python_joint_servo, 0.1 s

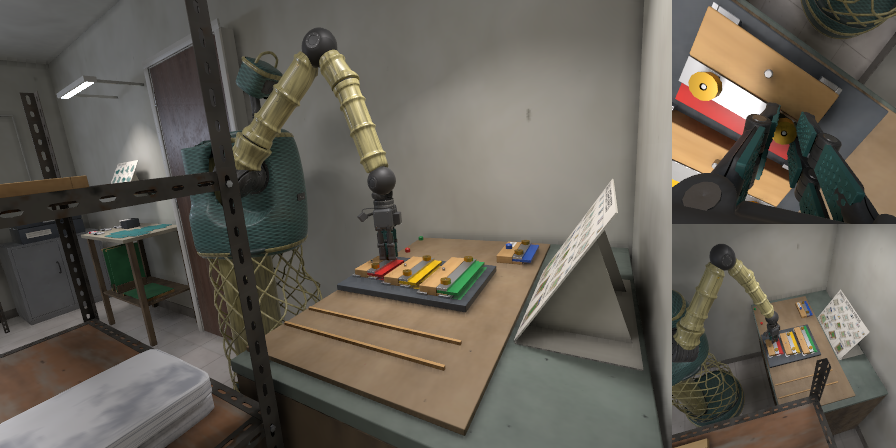R joints 142 -11 -4 124 34 -21 150, 604 -196 81, 0 1 -100, -3 100 1, 21. Torso joints 675. Camera 911 -1232 404, -41 89 -19, 91 40 -12
arm.servo_j([2.470, -0.193, -0.068, 2.160, 0.587, -0.366, 2.620])
arm.gripper.move(0.021)
torso.move(0.675)

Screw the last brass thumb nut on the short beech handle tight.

arm.servo_j([2.470, -0.197, -0.070, 2.160, 0.589, -0.363, 2.624])
arm.gripper.move(0.034)
